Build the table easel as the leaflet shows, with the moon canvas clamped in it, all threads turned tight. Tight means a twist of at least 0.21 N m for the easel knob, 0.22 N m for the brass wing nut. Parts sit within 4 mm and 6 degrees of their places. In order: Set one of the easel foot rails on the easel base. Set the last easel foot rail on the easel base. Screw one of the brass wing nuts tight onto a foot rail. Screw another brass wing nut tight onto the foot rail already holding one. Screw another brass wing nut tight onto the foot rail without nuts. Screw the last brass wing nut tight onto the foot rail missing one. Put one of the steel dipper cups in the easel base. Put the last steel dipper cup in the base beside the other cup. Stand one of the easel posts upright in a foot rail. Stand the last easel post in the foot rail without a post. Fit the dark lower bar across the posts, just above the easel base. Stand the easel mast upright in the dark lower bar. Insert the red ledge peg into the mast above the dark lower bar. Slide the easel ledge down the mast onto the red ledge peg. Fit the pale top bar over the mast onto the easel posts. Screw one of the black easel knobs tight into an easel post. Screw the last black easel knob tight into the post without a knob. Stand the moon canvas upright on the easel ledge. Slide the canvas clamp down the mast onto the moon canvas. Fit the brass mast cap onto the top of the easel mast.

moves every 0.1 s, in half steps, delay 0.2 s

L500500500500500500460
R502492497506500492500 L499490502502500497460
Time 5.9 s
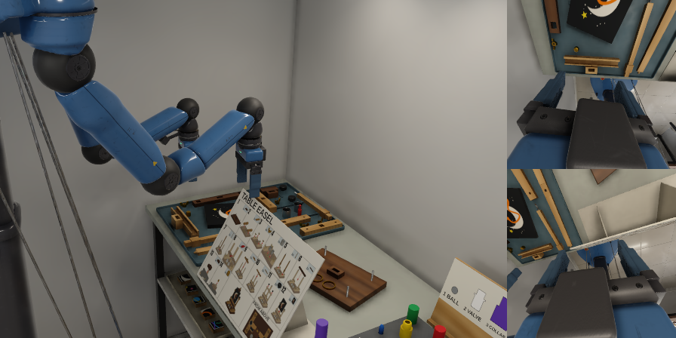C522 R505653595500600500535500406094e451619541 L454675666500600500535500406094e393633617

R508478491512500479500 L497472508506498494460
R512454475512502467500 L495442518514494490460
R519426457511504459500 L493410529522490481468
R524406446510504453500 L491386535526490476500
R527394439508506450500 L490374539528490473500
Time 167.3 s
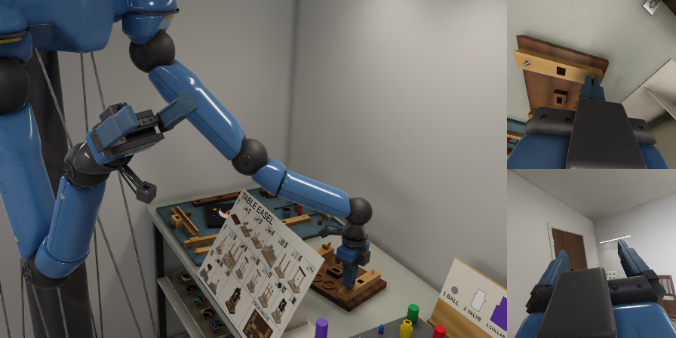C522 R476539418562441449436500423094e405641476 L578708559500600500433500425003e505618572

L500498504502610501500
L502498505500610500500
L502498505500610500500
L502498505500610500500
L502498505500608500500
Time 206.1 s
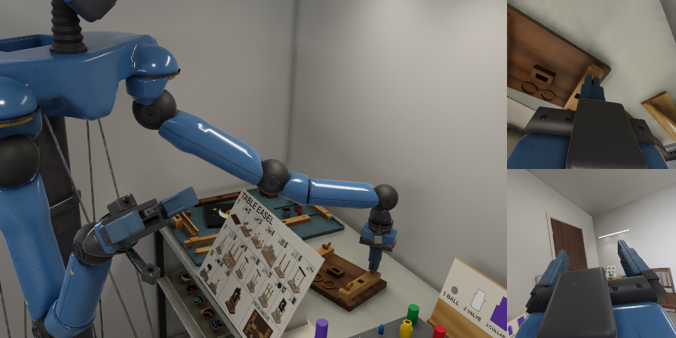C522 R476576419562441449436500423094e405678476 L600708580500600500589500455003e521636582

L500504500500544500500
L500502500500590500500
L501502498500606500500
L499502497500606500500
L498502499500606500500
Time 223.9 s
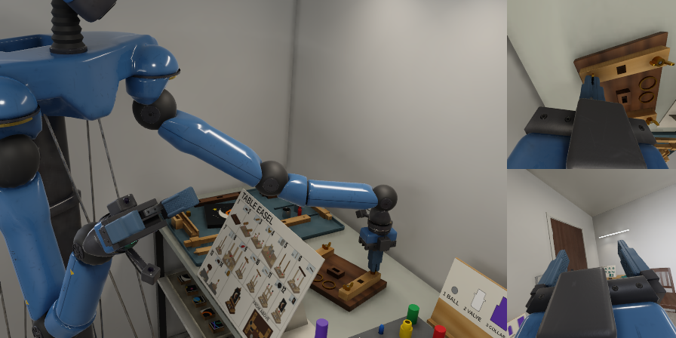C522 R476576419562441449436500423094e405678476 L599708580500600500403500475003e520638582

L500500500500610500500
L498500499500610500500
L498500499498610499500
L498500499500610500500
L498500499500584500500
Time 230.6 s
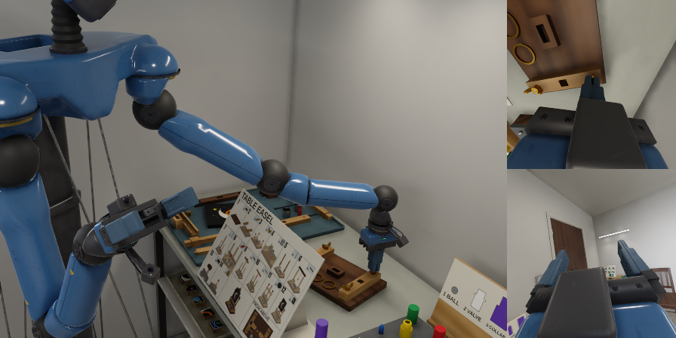C522 R476576418562441449436500423094e405678476 L599708580500600500594500535003e521637582

L500500500500610500500
L500500500500610500500
L500500500500610500500
L500500500500608500500
L500500500499608502500
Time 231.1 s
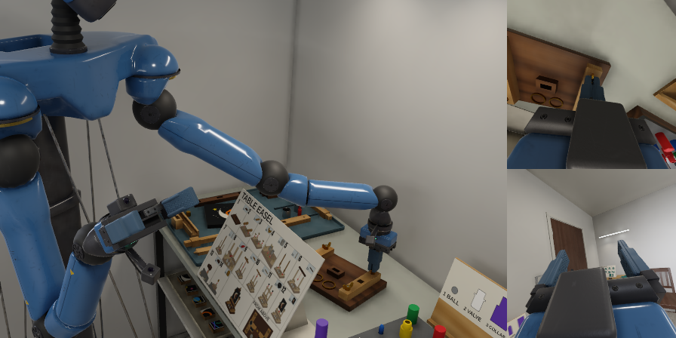C522 R476576419562441449436500423094e405678476 L599708580500600500577500437003e520637582

L500500500499610502500
L500500500500610500500
L500500500500606500500
L500500500500578500500
L500500500500550500500
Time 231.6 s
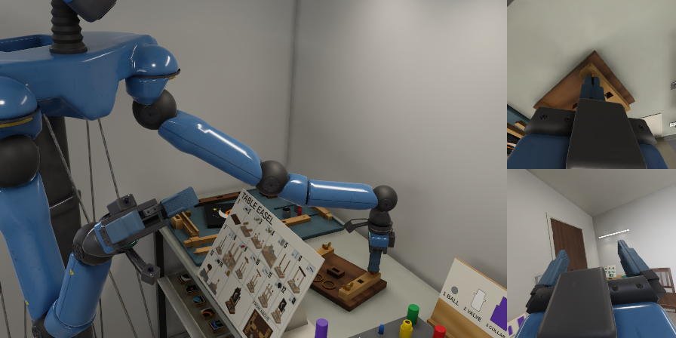C522 R476576419562441449436500423094e405678476 L599708580500600500484500401003e520637582

L500500500500540500500
L500500500500538500500
L500500500500536500500
L500500500500540500500
L500500500500566500500
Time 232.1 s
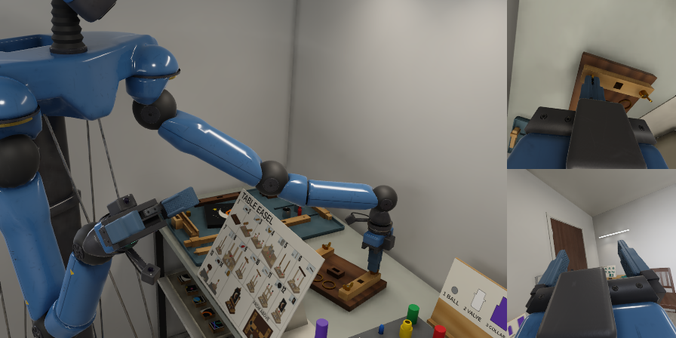C522 R476576419562441449436500423094e405678476 L599708580500600500433500426003e520638582

L500500500500594500500
L500500500499608502500
L500500500499610502500
L500500500500610500500
L500500500500610500500
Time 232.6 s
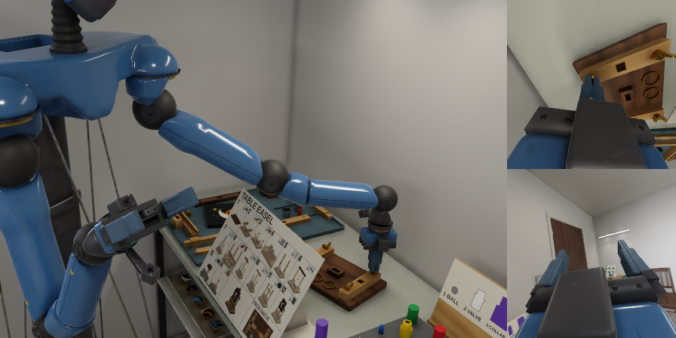C522 R476576419562441449436500423094e405678476 L599708580500600500401500485003e521637582

L500500500500610500500
L500500500498610499500
L500500500498608499500
L500500500500602500500
L500500500500564500500
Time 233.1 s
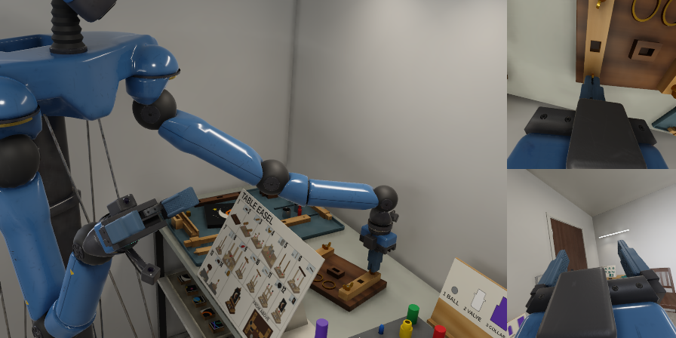C522 R476576418562441449436500423094e405678476 L599708580500600500446500584003e521637582

hold
hold
L500500500500500500500
L500500500500500500537
hold
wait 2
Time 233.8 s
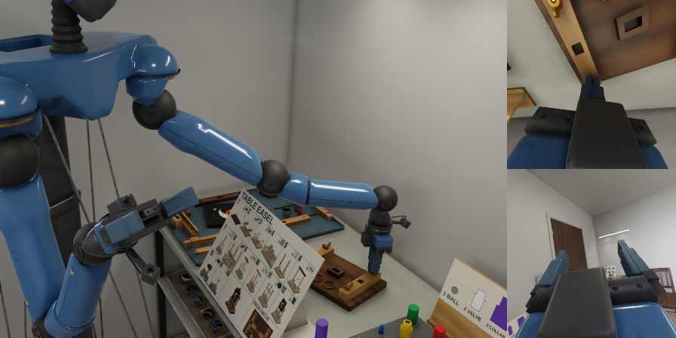C522 R476576419562441449436500423094e405678476 L599708580500600500481500598003e520637582

hold
hold
hold
hold
L498500499500494500500
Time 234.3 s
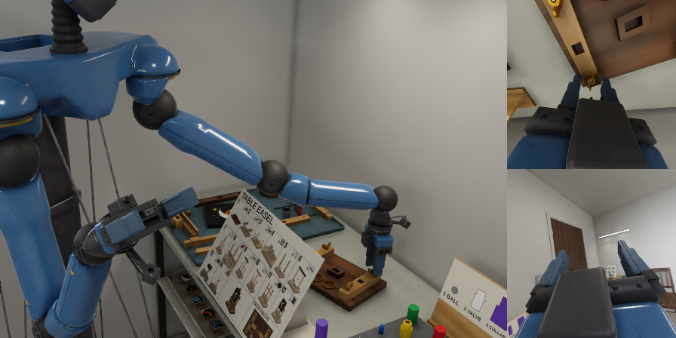C522 R476576418562441449436500423094e405678476 L600708580500600500481500598040e520637582

L500500500500458500500
L500500500500418500500
L500498500500402500500
L497500501500400500500
L499500502500398500500
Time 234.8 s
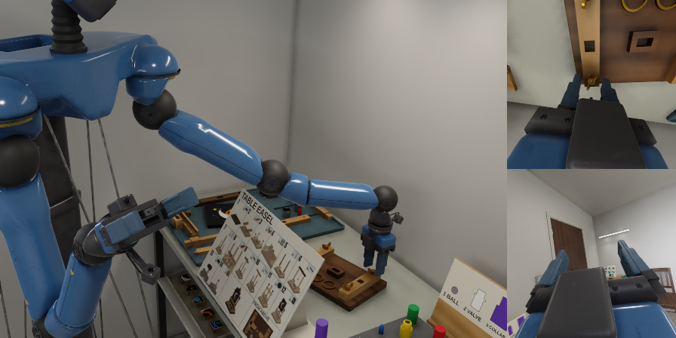C522 R476576418562441449436500423094e405678476 L600708580500600500451500587040e521637582

L500500500500398500500
L500498500500398500500
L500498500500398500500
L500498500500398500500
L500500500500398500500
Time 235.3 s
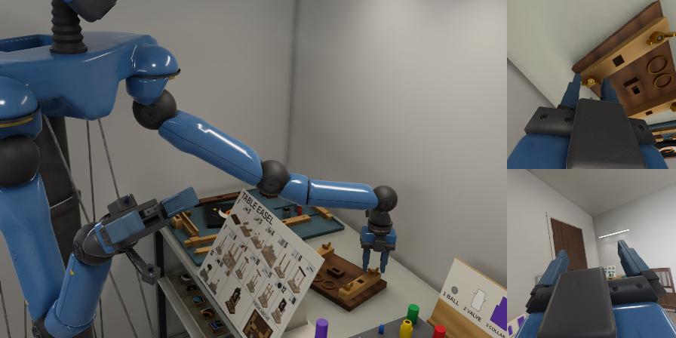C522 R476576419562441449436500423094e405678476 L599709580500600500400500509040e520637582

L498500499500398500500
L500498500500400500500
L500500500500398500500
L500498500500404500500
L498500499500442500500
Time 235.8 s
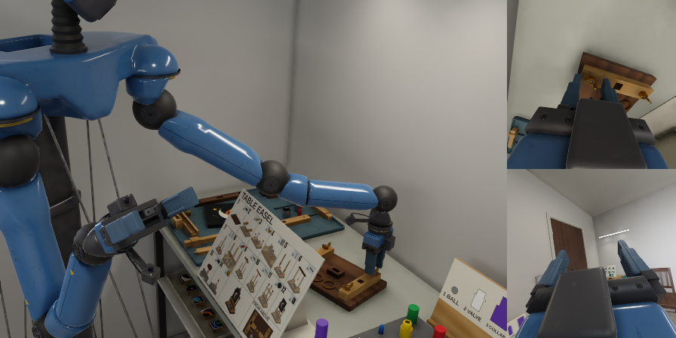C522 R476576419562441449436500423094e405678476 L599709580500600500436500423040e520637582

L500500500500480500500
hold
hold
L497500501500502500460
hold
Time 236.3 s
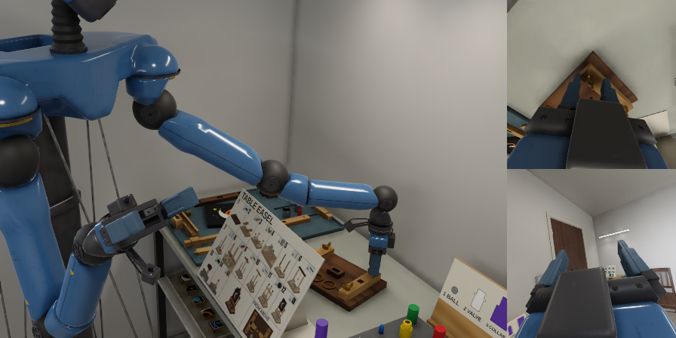C522 R476576418562441449436500423094e405678476 L600709580500600500478500403040e520637582

L500498500
hold
hold
hold
L500500500500506500500
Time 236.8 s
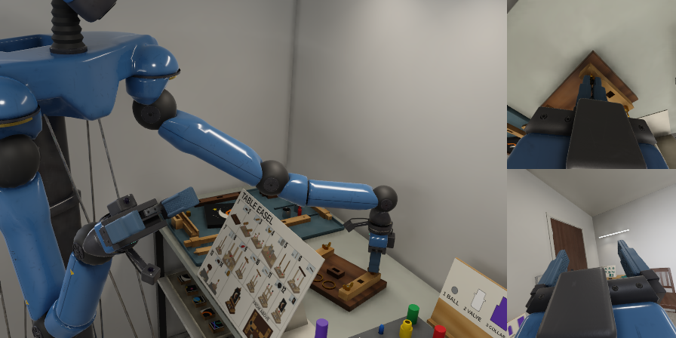C522 R476576419562441449436500423094e405678476 L599708580500600500477500403003e520637582

L500500500500542500500
L500500500500582500500
L500500500500598500500
L500500500500602500500
L500500500500602500500
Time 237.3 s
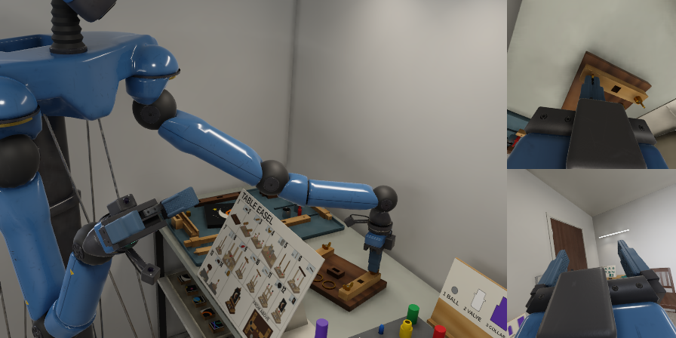C522 R476576419562441449436500423094e405678476 L599708580500600500440500420003e520637582

L500500500500602500500
L500500500500602500500
L500500500500602500500
L500500500500602500500
L500500500500602500500
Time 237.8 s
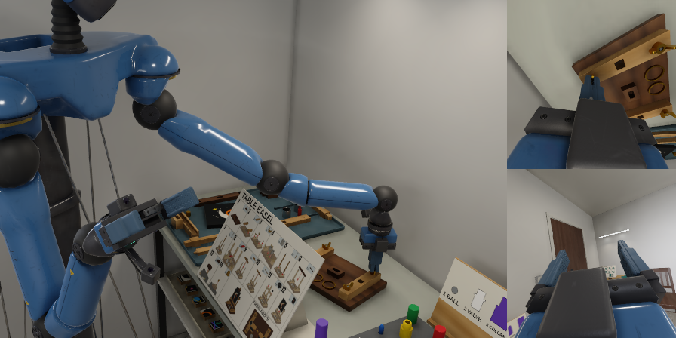C522 R476576419562441449436500423094e405678476 L599708580500600500400500505003e520637582

L500500500500602500500
L500500500500596500500
L500500500500560500500
L500500500500524500500
hold
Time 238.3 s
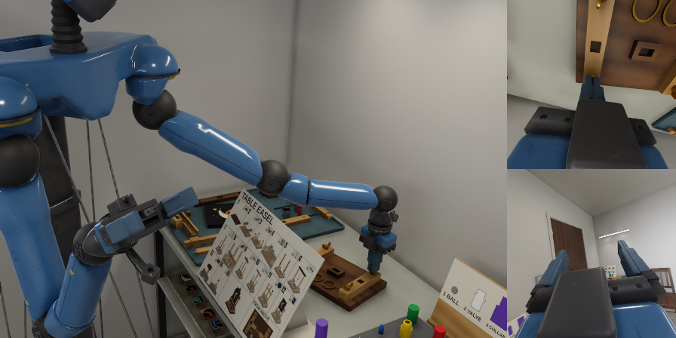C522 R476576418562441449436500423094e405678476 L599708580500600500441500581003e520637582

hold
hold
hold
hold
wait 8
L500500500500504500540
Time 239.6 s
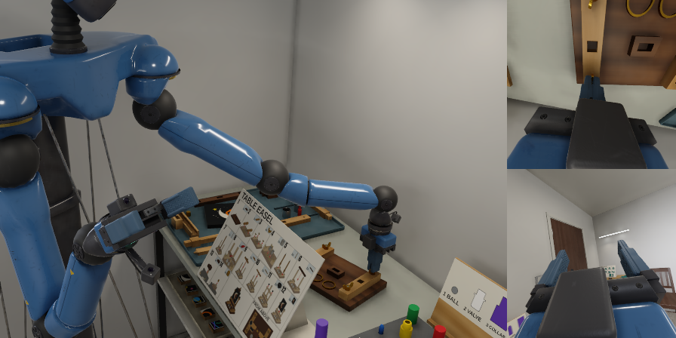C522 R476576419562441449436500423094e405678476 L599708580500600500444500583003e520637582

L500500500500504500540
L500500500500504500540
L500500500500504500540
L500500500500502500533
hold
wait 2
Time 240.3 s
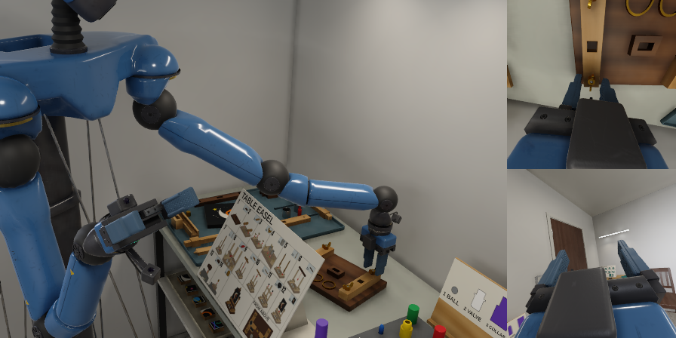C522 R476576418562441449436500423094e405678476 L599709580500600500445500584043e521637582

hold
hold
L500492500
L499482502
L501468503
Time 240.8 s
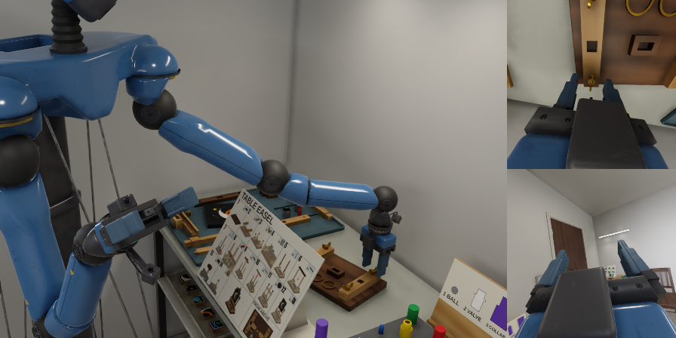C522 R476576419562441449436500423094e405678476 L599708580500600500445500584048e521637582

L502454505
L510438513500498500500
L522428525502494501500
L529416539503490499500
L528410550503488499500
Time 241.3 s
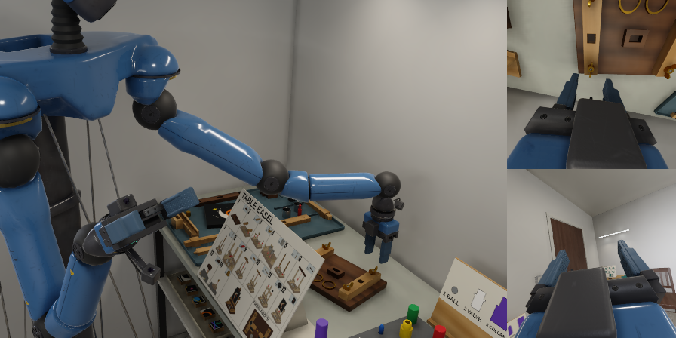C522 R476576418562441449436500423094e405678476 L601696582500600500444500583048e520637583

L517420566504486500500
L494442587506484501500
L475470602505480498500
L461490614505478498500
L453498621507476499500
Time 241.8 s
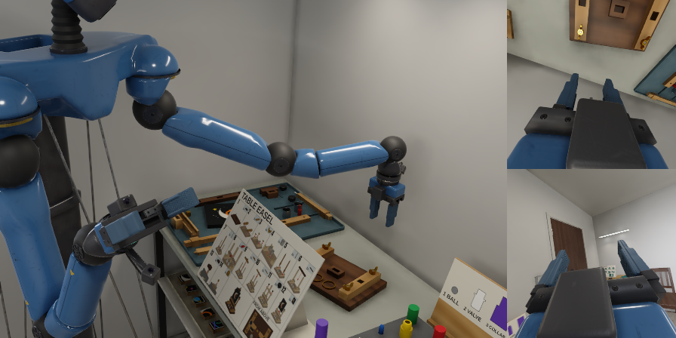C522 R476577418562441449436500423094e405678476 L604676601501600504434497575048e526627590

L450500622508476497500
L450500622508476497500
L451500621508478497500
L451500621508478497500
L450500622508476497500
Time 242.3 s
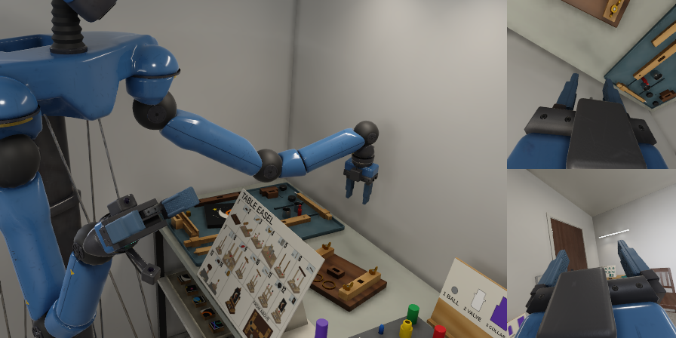C522 R476576419562441449436500423094e405678476 L592676634502599511418495558048e517638604

L452498623507476494500
L453498621507476494500
L453500621509478495500
L453498621509478495500
L452506614507478494500
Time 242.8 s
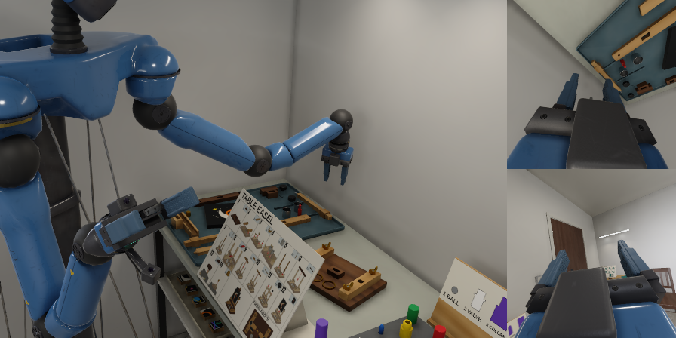C522 R476576419562441449437500423094e405678476 L579676665503598517408496540048e510640619

L450518603505480493500
L448544578504484495500
L447572546503488497500
L448592523503492499500
L452596509503496499500
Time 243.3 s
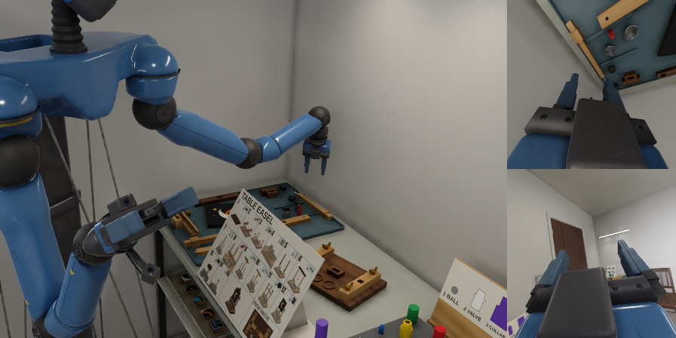C522 R476576419562441449436500423094e405678476 L564683695504597523402499520048e502640632

L459588504503496499500
L471568500
L482546501
L493530501
L500516500
